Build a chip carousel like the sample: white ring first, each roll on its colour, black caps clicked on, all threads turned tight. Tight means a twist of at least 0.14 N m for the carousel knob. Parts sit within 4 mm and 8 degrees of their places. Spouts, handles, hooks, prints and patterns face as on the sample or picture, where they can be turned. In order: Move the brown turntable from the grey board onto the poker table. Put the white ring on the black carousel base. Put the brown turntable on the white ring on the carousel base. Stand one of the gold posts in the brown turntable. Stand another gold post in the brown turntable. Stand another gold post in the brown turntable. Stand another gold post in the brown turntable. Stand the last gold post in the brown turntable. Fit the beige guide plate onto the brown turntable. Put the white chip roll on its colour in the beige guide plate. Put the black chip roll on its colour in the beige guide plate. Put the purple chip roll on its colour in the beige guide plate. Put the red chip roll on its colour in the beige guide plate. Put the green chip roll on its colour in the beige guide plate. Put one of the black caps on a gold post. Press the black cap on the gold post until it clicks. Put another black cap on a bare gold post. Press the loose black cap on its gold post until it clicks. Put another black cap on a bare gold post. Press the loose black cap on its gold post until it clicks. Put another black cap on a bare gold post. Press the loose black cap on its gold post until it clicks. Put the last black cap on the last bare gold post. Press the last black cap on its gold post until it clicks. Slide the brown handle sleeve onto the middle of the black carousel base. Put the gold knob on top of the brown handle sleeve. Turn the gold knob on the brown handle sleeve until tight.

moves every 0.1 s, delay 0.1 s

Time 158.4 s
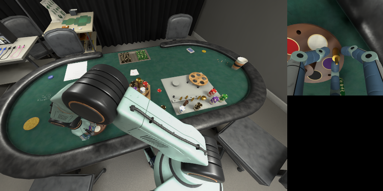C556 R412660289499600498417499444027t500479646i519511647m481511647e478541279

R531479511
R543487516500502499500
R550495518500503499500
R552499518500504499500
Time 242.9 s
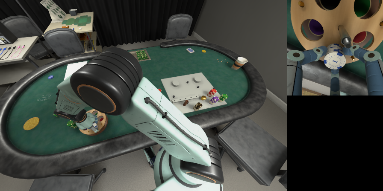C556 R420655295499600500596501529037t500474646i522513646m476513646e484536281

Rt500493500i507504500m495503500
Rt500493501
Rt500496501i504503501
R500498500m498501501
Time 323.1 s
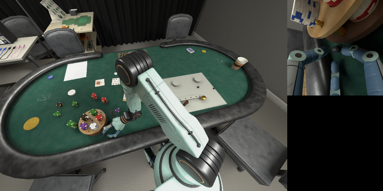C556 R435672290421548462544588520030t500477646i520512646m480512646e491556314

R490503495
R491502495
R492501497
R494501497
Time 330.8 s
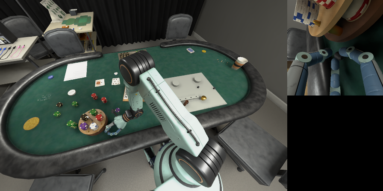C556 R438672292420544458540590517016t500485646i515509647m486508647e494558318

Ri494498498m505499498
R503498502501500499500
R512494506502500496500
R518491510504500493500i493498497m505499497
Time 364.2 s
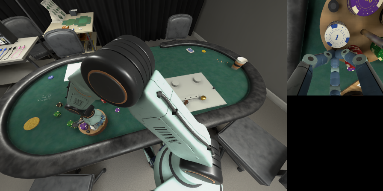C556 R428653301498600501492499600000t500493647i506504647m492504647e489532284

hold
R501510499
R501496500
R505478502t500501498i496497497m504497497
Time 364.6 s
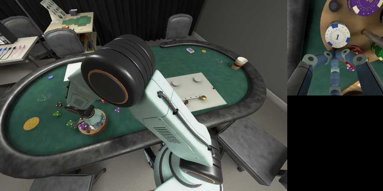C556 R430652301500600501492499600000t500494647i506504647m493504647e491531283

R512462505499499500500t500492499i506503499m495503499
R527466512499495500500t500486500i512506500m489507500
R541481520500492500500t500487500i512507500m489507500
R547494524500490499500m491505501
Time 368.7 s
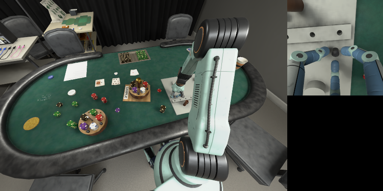C556 R566672365500600500407500538027t500478646i519511646m481511647e553537322

R500502500
hold
Rt500504500i492495500m504498500
hold
Rt500504500i496498500m504498500
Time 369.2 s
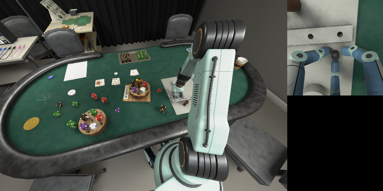C556 R566673365500600500407500537026t500479646i518510646m482511647e553537323

Rt500504500i496498500m504497500
Rt500504500i498499500m504497500
Rt500504500m504498500
Rt500510495i486492492m514492492
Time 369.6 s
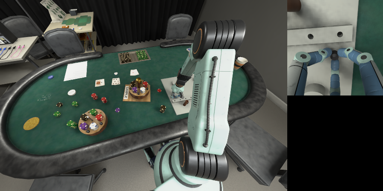C556 R566673365500600500407500537014t500484647i512507647m486508647e553537323

Rt500520488i474485480m526485481
R500497500t500522486i472484477m528484477
R500491500t500519488i475486481m524485481
R500485500t500516491i479488486m521486485
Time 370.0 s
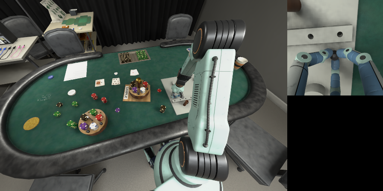C556 R566672365500600500407500537010t500486646i510505645m489508646e553536321

R500479500t500513493i483491489m516488489
R500479500t500515492i481490487m518487487
R500482500i480490487
R500489500t500516491m519487486
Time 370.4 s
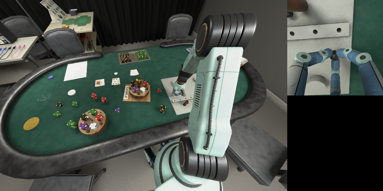C556 R566664365500600500407500537010t500486646i510505645m488508646e552531317

hold
hold
hold
R497489499i480489486m520486486
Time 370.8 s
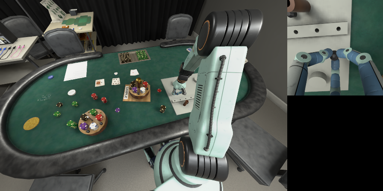C556 R566662365500600500407500537010t500486646i510506645m488507646e552530316

R491478498
R478475493500499500500
R463478488500498500500
R454485486501498500500
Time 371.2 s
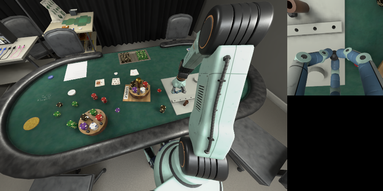C556 R561655364500600500407500537010t500486646i510505645m488507646e548526311

R450492484501498500500t500517491m520486485
R449496484500497500500t500519489i477488483m523484482
R449497484500497501500t500521487i474486480m526482479
R449498484501498501500t500524485i472485477m528481476
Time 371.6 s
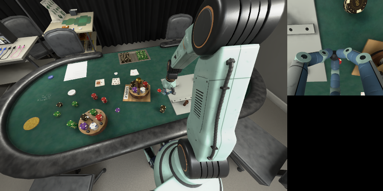C556 R538650357501600501406500533010t500486646i510505645m488507646e538520302

R448498483501498500500
R448497483500497500500
R449497484500497501500m529481475
R449497484500497501500
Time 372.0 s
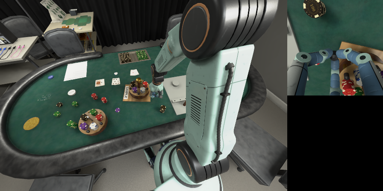C556 R516649349501600503404500529010t500486645i509506645m488507646e530518297

R449498484501497501500
R449498484501497501500
R449498484
R449497484500498500500t500525484i473484478m529480475
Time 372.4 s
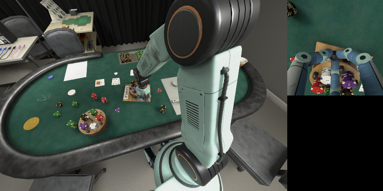C556 R493648343501600504403500525010t500486645i509506645m488507646e522519294

R449497484500497500500
R448498484501497501500
R450498484501497501500t500522486i475486481m526481478
R450498483500497500500t500521487i476486482m525482479
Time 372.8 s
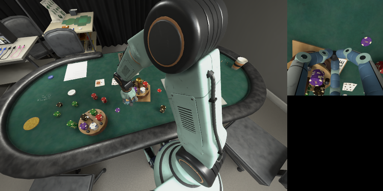C556 R474647337501600505403500522010t500486645i509505645m488507646e515521293

R449497484500497500500t500522486i475486481m527481478
R449498484501498501500t500518490i481489487m521484484
R448498483501497501500
R450498484501497500500t500519489i479488486m523483482
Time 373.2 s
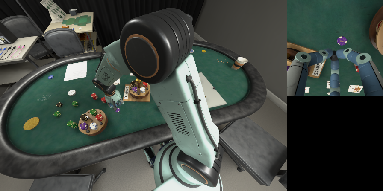C556 R451646330501600506402500519010t500486645i509506645m488507646e504525291

R452498484500498500500i480488486m523484482
R457499486500498501500i479488485
R465501489501498501500
R475503492t500522486i476486482m526482478
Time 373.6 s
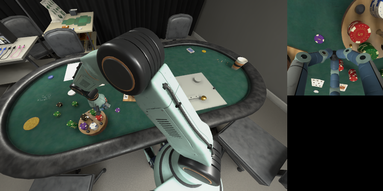C556 R429645323501600507401500514010t500486645i509506645m487506646e491533289

R485504495t500518490i481489487m522485484
R492503498
Rm522485483
R500500500i481488487
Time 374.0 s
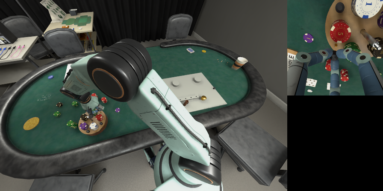C556 R423646321501600507401500514010t500486645i509506645m488507646e488536289

hold
R500501500500499500500
R500506500501495499500
R500511499502492498500
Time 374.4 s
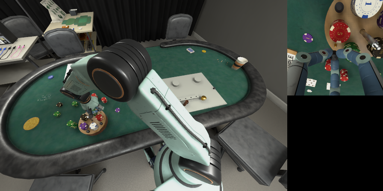C556 R423647321501600508401500513010t500486646i510505645m488507646e488536289

R500514499501494499500
R500514499
R500512500
R500510500
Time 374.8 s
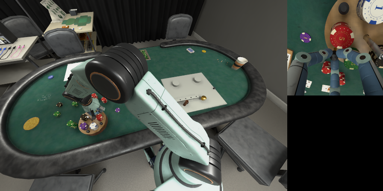C556 R423653320502600509400501506010t500486646i510505645m488507646e486539289

R500508500
R500507500
hold
Ri482489488m521484484
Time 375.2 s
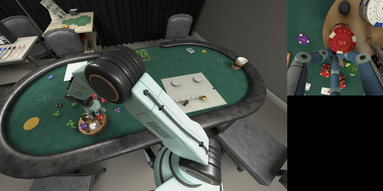C556 R423656320501600509400501506010t500486646i510505645m488507646e485540290

hold
hold
R500501500t500510495i490494494m511492493
Rt500499500i499500500m501500500
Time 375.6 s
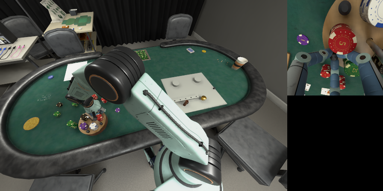C556 R423656320501600509400501506010t500486646i510505645m487506646e485540290

Rt500498500i502501500m498501500
Rt500496500i504502500m497502500
Rt500495500i507504500m495503500
Rt500494500i509505501m495503500
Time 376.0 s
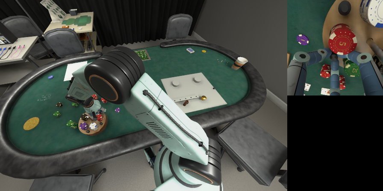C556 R423656320501600509400501506017t500482646i512507645m485508646e485540290

Rt500497500i506503501
Ri505503501m499501500
R500497500499500500500t500500501i504502502
R501491501495500500500i505502502
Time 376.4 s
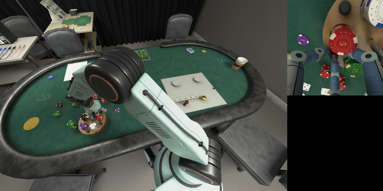C556 R423656320501600509400501506027t500478646i518510646m481511646e485540290

R501488503494500501500i502501501
R501488503494500502500i499500500
R500492501496499501500
hold
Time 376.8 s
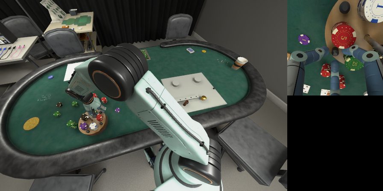C556 R423651321500600501400500505029t500478647i520512647m481511646e487539292

R500500500499500500500i499499500
hold
Rt500506500i495497500m504498501
hold
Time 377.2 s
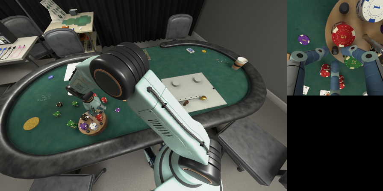C556 R423651321500600500400500505028t500478647i519511647m481511646e487539292

Rt500506500i495497500m504498500
Rt500506500i495497500m505497500
Rt500506500i495497500m505497500
Rt500506500i495497500m505497500
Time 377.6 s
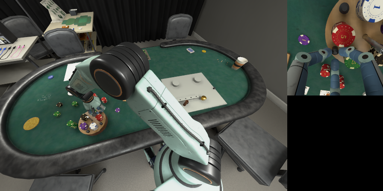C556 R423651321500600500400500505014t500486647i513508647m486508647e487539292

Rt500506499i494497499m505497499
Rt500506499i494497499m505497499
Rt500505500i495497500m505497500
Ri496497500m504498500
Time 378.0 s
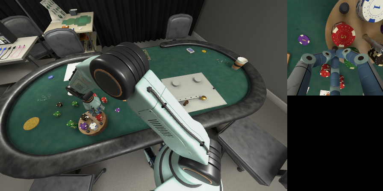C556 R423651321500600500400500505001t500493646i507505647m492505647e487539292

R500503500t500501499i498498499
R501507500t500506497i493495496m506496496
R501511501m506496496
R501513501t500508497i490494495m509495495
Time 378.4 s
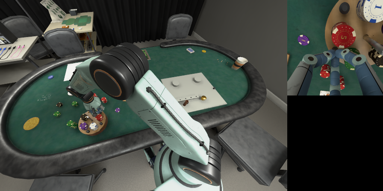C556 R423652321499600500400499505000t500493647i507504648m493504647e487539292

R501516500
R501519500
R501521500
hold
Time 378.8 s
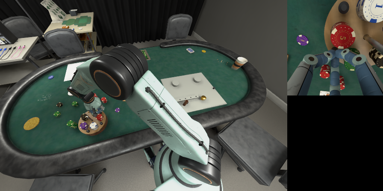C556 R422653322498600500400498505000t500494647i507504647m492504647e485540293

R502521500
hold
R502521500500500498500
hold
hold
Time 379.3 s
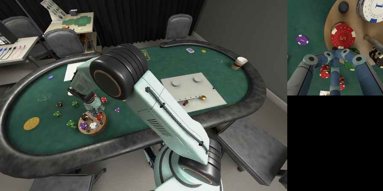C556 R422653322498600500400498505000t500494647i507504647m492504647e486540293

R501509500
R502496500i491494495
R505477502t500501498i496497497m504497497
R513461504t500491499i505502498m495503499
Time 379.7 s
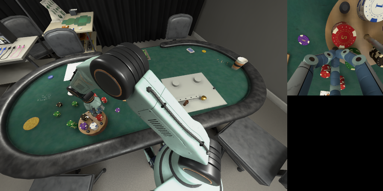C556 R424649322500600500400500505000t500494647i506504648m493504647e489537291

R529465508t500485499i512506499m489506499
R544479512t500486500i512507500m489507500
R551492515
R554499516
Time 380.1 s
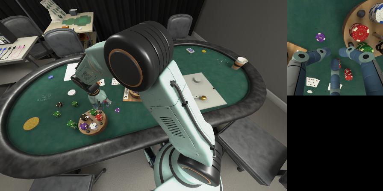C556 R441639326499600500400499505025t500479647i517510647m483510646e502526290

R554503516
R555504516
R554503515
R553503515
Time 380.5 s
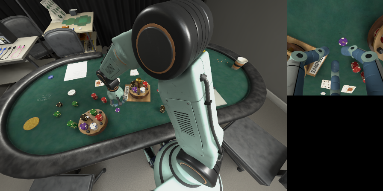C556 R464640333499600500400499505028t500478647i519511647m481511647e514520291

R554504516
R554503516501499499500
R554503516
R555503515
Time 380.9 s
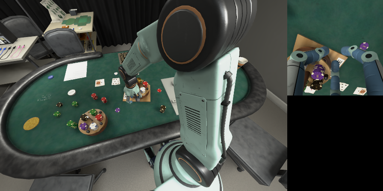C556 R485641339499600501400499504028t500478647i519511647m481511647e521517291

R554503515
R553504516
R553504516
R553503515500500498500
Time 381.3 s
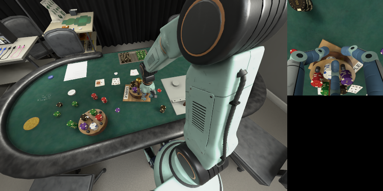C556 R509643345499600501400499504028t500478647i519511647m481511647e529515291

R553503515
R554504516
R555504517
R554503516501500499500
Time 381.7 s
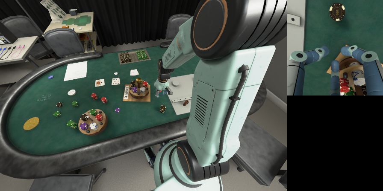C556 R535644352500600501400500504028t500478647i519511647m481511647e538516296

R554504516
R555504516
R554504516500499499500
R554503516
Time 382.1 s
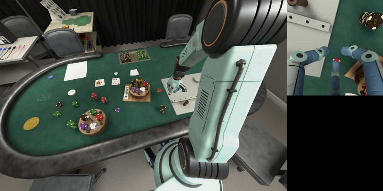C556 R559646359501600501400501503028t500478647i519511647m481511647e546519302

R554503516
R553504515501500499500
R555504516
R555504516
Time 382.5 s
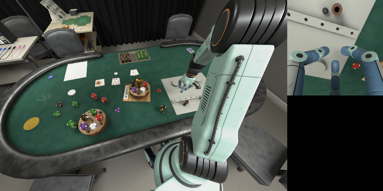C556 R582647365501600502400501503028t500478647i519511647m481511647e557524308

R554504516
R554504515
R554504515
R555504515
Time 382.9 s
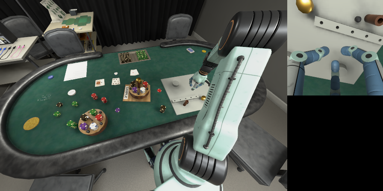C556 R606649372501600502400501503028t500478647i519511647m481511647e569532314

R553504515501499499500
R553503516
R554503516
R554504515
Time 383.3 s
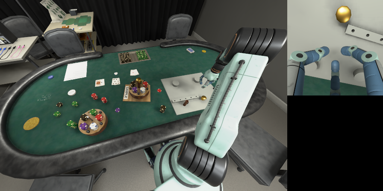C556 R629650379501600502400501502028t500478647i519511647m481511647e583543319

R554504515
R553504515
R550507514501500499500
R547510514
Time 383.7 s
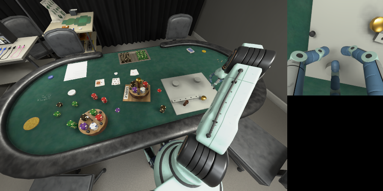C556 R652652385501600502400501502028t500478647i519511647m481511647e597562322

R537515511
R527519508
R516519505
R507515503
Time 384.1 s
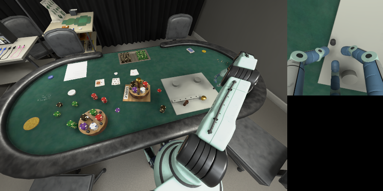C556 R664659388502600502400502502028t500478647i519511647m481511647e606582323

R502509502
hold
hold
R500500500
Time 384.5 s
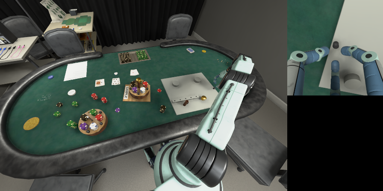C556 R665662389502600503400502502028t500478647i519511647m481511647e607585323

R500502500
R500509500
R500517500
R500520500
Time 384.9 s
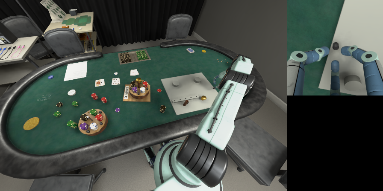C556 R665664389502600503400502502028t500478647i519511647m481511647e607585324

R500519500
R500516500
R500513500
R500508500
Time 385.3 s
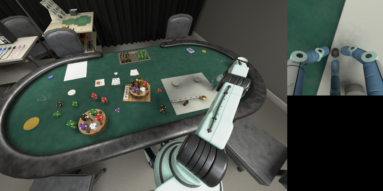C556 R665673388502600503400502502028t500478647i519511647m481511647e607591324

hold
Rt500505500i496497500m504497500
hold
Rt500505500i496497500m504497500
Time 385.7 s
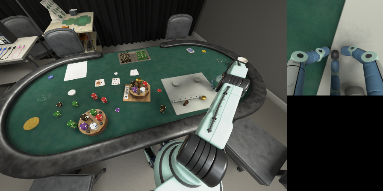C556 R665673389502600503400502502024t500480647i518510647m483510647e607591324

Rt500505500i495497500m504497500
Rt500505500i495498500m504498500
Rt500501500i499499500m501500500
Rt500511495i486492492m514492492
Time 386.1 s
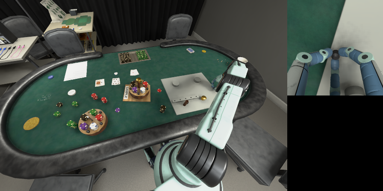C556 R665673389502600503400502502015t500486647i514508647m487508647e607591324

Rt500520488i475485482m525485482
R500499500t500521487i473485480m527485480
R500493500t500519488i475486482m524486482
R500487500t500518489i476486483m523487483
